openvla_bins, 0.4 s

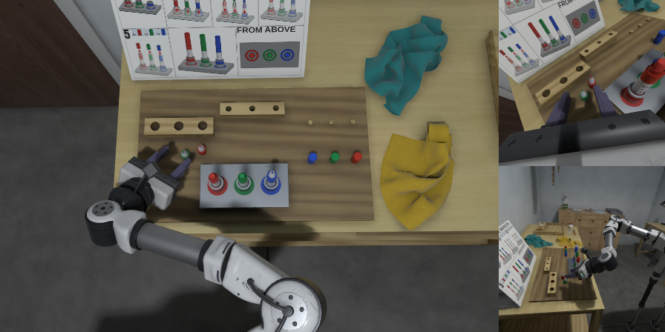R -160 -17 951, 42 -53 73, 86 48 -14, 44. Base. Camera 1001, -2 -22 -97

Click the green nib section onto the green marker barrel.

127 128 131 128 128 128 102 128 128 128
